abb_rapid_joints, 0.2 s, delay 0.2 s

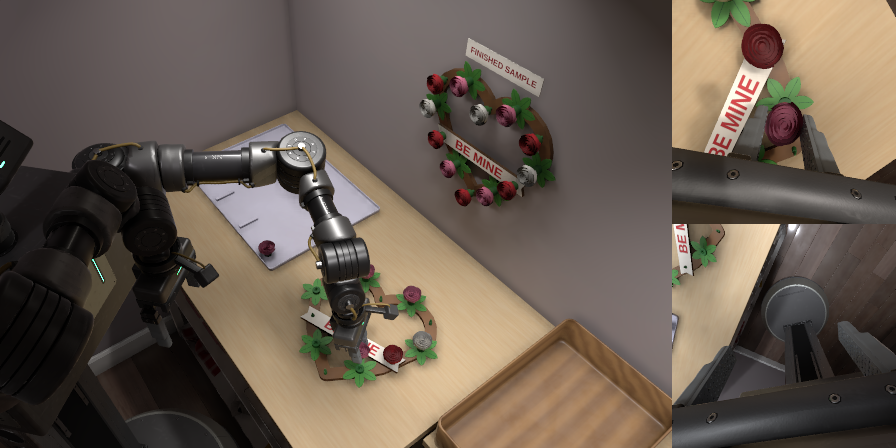R joints 135 0 -87 116 -69 41 -145, 316 20 418, 0 0 -100, 0 -100 0, 110. L joints 87 26 -103 89 -71 -11 146, 587 201 92, 17 -2 -99, -11 -99 0, 35. Torso joints 772. Base. Camera 700 -454 1190, -16 67 -72, 98 22 -2
T_ROB_R: MoveAbsJ [135.2,0.2,-86.6,116.0,-68.9,41.1,-144.8], vmax, fine, tool0;
T_ROB_R: g_MoveTo 110.0;
T_ROB_L: MoveAbsJ [87.0,26.1,-102.7,88.8,-70.6,-10.6,145.5], vmax, fine, tool0;
T_ROB_L: g_MoveTo 35.0;
Set_torso [772.1];
Set_base [0.0,0.0,0.0];

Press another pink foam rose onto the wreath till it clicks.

T_ROB_R: MoveAbsJ [135.3,0.2,-86.6,115.9,-69.0,41.2,-144.9], vmax, fine, tool0;
T_ROB_L: MoveAbsJ [86.3,25.3,-102.9,87.6,-69.9,-10.8,144.6], vmax, fine, tool0;
T_ROB_L: g_MoveTo 33.2;
